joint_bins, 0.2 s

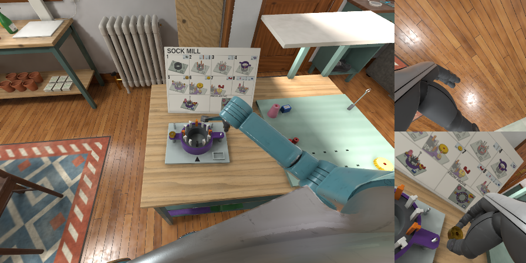R joints 17 27 -25 113 -3 -94 62, 459 -284 894, 1 -1 -100, 81 -59 1, 11, tips 15 29 124, 16 65 125, 6 45 63. L joints -44 15 -2 65 2 -54 1, -258 381 640, -95 20 -25, -27 -9 96, 96, tips 15 12 123, 21 -106 124, 4 -106 125. Torso joints 379. Base. Head -21 54. Camera 114 -26 1426, 55 -21 -81, -36 -93 0

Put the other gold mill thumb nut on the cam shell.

128 123 123 120 125 135 129 0 128 128 128 128 128 128 128 128 128 128 128 128 128 128 128 128 255 128 128 128 128 128 128 128 128 128 128 128 128 128 128 128
